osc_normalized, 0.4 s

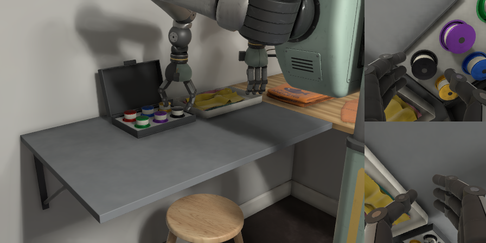R 416 -107 115, 9 -6 -99, -85 51 -11, 24, tips 0 -21 145, 23 20 147, 0 20 147, -23 19 147. L 561 116 66, 4 4 -100, 71 70 5, 59, tips 0 40 145, 23 -37 147, 0 -37 147, -23 -37 147. Base. Camera -461 869 479, 75 -56 -35, -61 -79 -1

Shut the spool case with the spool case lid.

[0.000, 0.000, 0.000, 0.000, 0.000, 0.000, 0.62, 0.000, 0.000, 0.000, 0.000, 0.000, 0.000, 0.000, 0.000, 0.000, 0.000, 0.000, 0.000, 0.047, 0.055, 0.350, -0.050, -0.074, 0.207, 0.07, 0.000, 0.000, 0.000, 0.000, 0.000, 0.000, 0.000, 0.000, 0.000, 0.000, 0.000, 0.000, 0.000, 0.000, 0.000]
